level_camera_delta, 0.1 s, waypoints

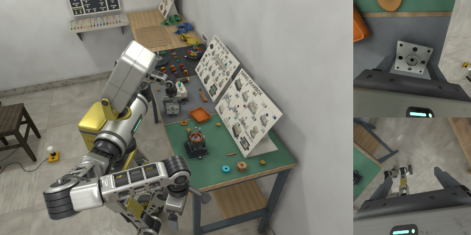R -27 763 406, 0 100 0, -27 0 -96, 110. L -75 1032 1218, 0 100 0, -100 0 -2, 79. Base. Camera 1055, -3 67 74, 100 5 0

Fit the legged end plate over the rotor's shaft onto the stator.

R500500500 L500500500500500500488 B500500501
